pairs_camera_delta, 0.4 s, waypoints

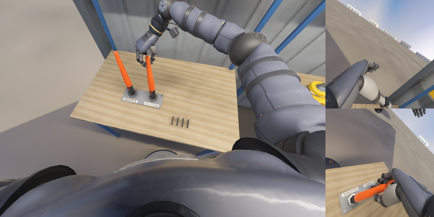R -73 -224 568, 0 44 90, -91 38 -18, 18, tips 15 29 125, 24 63 125, 6 60 125, -10 40 66, -21 39 59. L -503 -157 231, 2 -69 73, 100 4 1, 96, tips 15 12 123, 21 -106 124, 4 -106 125, -13 -107 122, -28 -104 102. Base. Head -8 64. Camera 747, 0 -44 -90

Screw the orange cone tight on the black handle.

R: position x=+0 y=-1 z=+0 rotation rx=+0.0 ry=+10.8 rz=+21.5 grip=-17 thumb thumb_x=+1 thumb_y=+12 thumb_z=-3 index index_x=-1 index_y=-5 index_z=-1 middle middle_x=+0 middle_y=-3 middle_z=-2 ring ring_x=+0 ring_y=+0 ring_z=-5 little little_x=+0 little_y=+0 little_z=-3 | L: position x=+0 y=+0 z=+0 | base forward=+0 left=+0 turn_left=+0.0
